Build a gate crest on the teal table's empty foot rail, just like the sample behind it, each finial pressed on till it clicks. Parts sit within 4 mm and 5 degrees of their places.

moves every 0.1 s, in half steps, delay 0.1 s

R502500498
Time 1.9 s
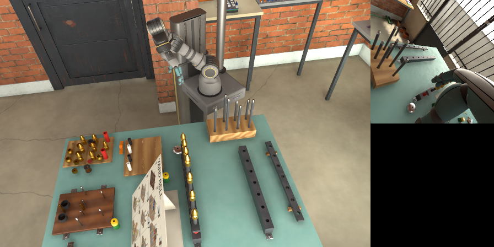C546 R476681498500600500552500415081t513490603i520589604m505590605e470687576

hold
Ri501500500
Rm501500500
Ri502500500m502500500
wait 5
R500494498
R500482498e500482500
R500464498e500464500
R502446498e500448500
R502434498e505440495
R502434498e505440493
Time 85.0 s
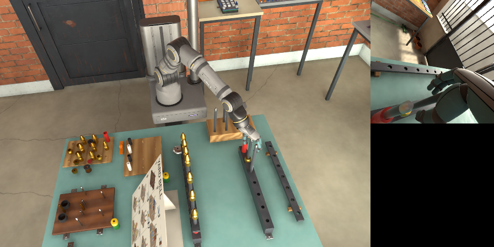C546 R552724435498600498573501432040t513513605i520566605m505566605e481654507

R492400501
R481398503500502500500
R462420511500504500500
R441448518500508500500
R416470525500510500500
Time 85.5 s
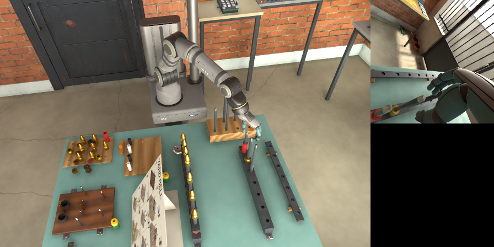C546 R547706436498600498572500430040t513513605i520566605m505566605e477649513

R393482532500514500500
R378486536502516500500
R369488540502518500500
R367488540502518500500
R365488540500518500500
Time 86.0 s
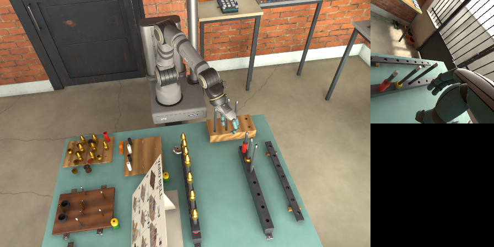C546 R523703444498600499563500423040t513513605i520566605m505566605e466643530

R365486540500518500500
R365488540502518500500
R365490540502518500500
R366494536502518500500
R365500530502518500500
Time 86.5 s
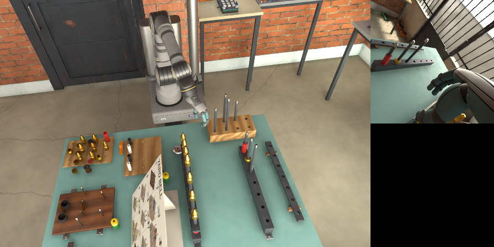C546 R495701452499600499553500415040t513513605i520566605m505566605e459643548

R365508524502518502500
R364518518502518502500
R365526512500518500500
R366532506500518500500
R366536504500518500500
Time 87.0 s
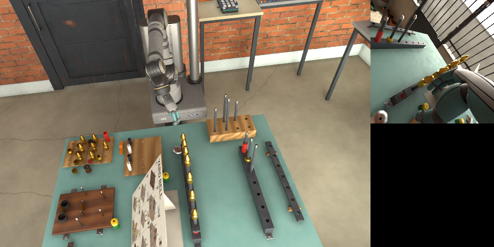C546 R467705456499600499541499409040t513513605i520566605m505566605e456645556

R365538501502518502500
R364538503502518500500
R365538501502518500500
R366538504500518500500
R367538502500518502500
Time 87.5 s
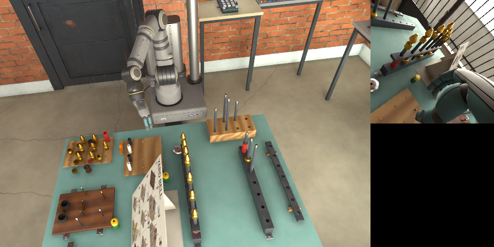C546 R439713457500600500529500404040t513513605i520566605m505566605e455644552

R366538504500518502500
R366538504500518502500
R364538503500518500500
R365538501500518500500
R365538501500518502500
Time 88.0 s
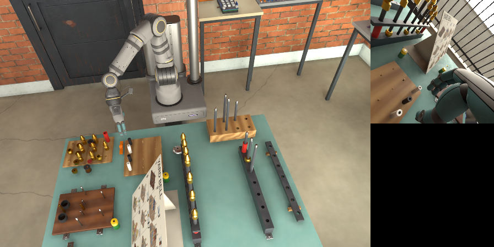C546 R411721458500600500517500401040t513513605i520566605m505566605e455643534

R365538501500518502500
R364538503500518502500
R366538504500518500500
R366538504500518500500
R368538504500518500500
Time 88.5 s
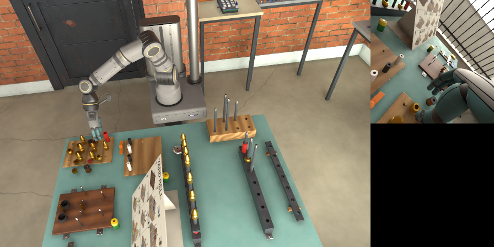C546 R383728459500600500504500400040t513513605i520566605m505566605e447652508

R366538504500518500500
R368538504500518500500
R370538502500518502500
R383534502500516502500e416578480
R399528502500514502500
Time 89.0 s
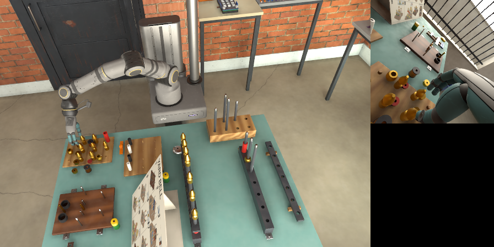C546 R355736460500600500492500400040t513513605i520566605m505566605e428667499

R423520501500512500500
R447514501
R468508500498506502500
hold
hold
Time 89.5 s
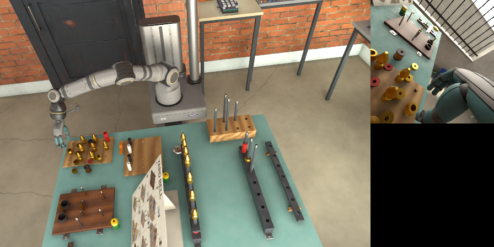C546 R344740461500600500486500401040t513513605i520566605m505566605e420676499

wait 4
R502498498
hold
hold
R502514498
R500532498
R501564496
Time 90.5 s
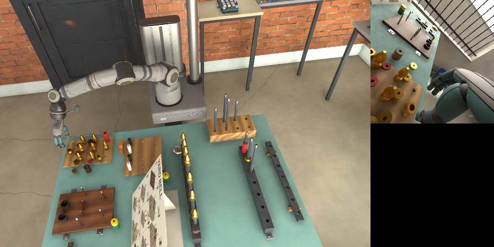C546 R344740461500600500486500401040t513513605i520566605m505566605e420676499

R499584496
R499584496502500498500
R498566498
R498538498
hold
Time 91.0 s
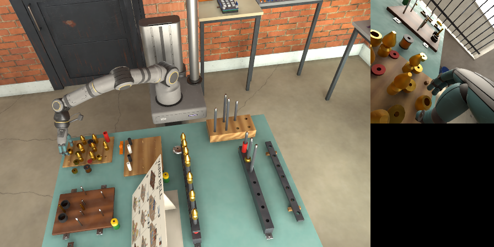C546 R344755460501600501486501401040t513513605i520566605m505566605e417682498

hold
hold
R502498500t500503500i500497500m500498500
Rt500509500i500492500m500492500
Rt500512500i500488500m500488500
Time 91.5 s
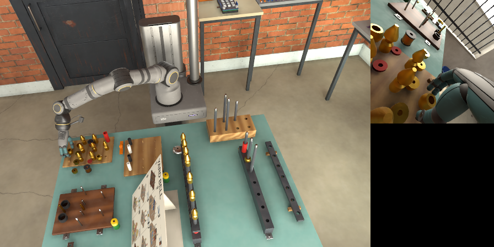C546 R343757460500600501486501401034t513516605i520562605m505563605e416683498

Rt500511500i500489500m500489500
Rt500504499i500498499m500499499
Rt500506498i499500499m500500499
R500498500t501510497i499498499m500498498
R500486500t501509497
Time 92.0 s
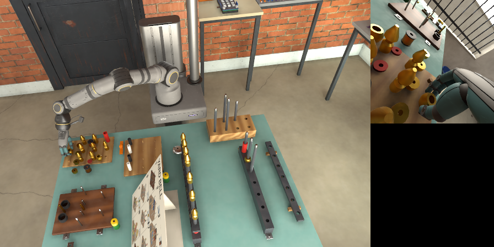C546 R344757460500600501486501401021t513523604i520556605m505557605e416682498

R500470498t500508498i500496499m500495499
R500442498t500505499m500496499e512480500
R500420498
R502406498t500506499
R502404500i499498500
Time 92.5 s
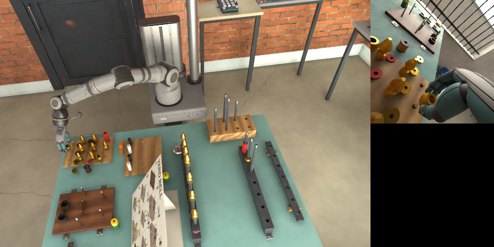C546 R343745460500600501486501401021t513523604i520555605m506557605e419678498

R502418500
R500440500
R500464498
hold
hold
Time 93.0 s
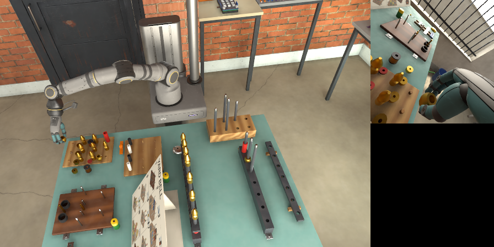C546 R344733460500600501486501401021t513523604i519556605m506557605e420674500

Rt500507498i500496499
hold
Rt500508498m499495499
B499503498
B496507495
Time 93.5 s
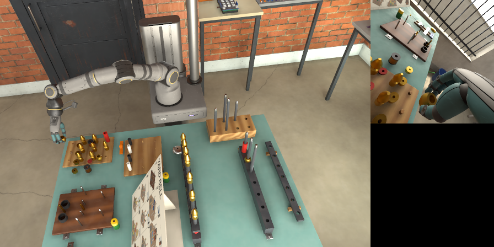C546 R343733460500600501486501401020t513523604i520555605m505557605e420674500

B493513492
Rt501509498 B490519489
Ri500496499 B488525485
B485530481
R502498500 B482534478
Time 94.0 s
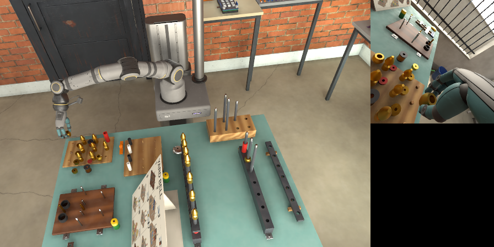C546 R349733471501600501482501402020t513523604i520555605m505557605e427674508

B480539475
Rt500509498i499496499m500494498 B478545473
B476550470
Rt500510498 B474554467
B472557464
